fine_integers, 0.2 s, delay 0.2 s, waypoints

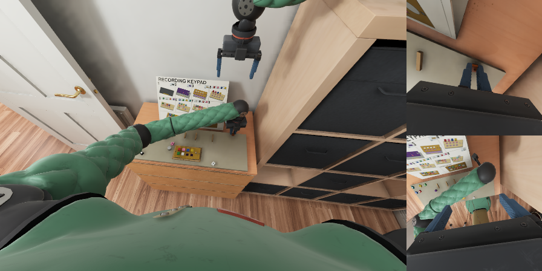R 637 -63 460, 0 0 -100, 0 -100 0, 110. L 666 -124 41, 0 0 -100, 17 -98 0, 13. Camera 135 5 803, 54 6 -84, 10 -100 0
63707,-6309,46048,-31411,1,40,11000,66627,-12393,4148,-31290,-2751,39,1275

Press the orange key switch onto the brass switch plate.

63774,-6377,46011,-31419,1,24,11000,66592,-12369,4103,-31293,-2684,32,0
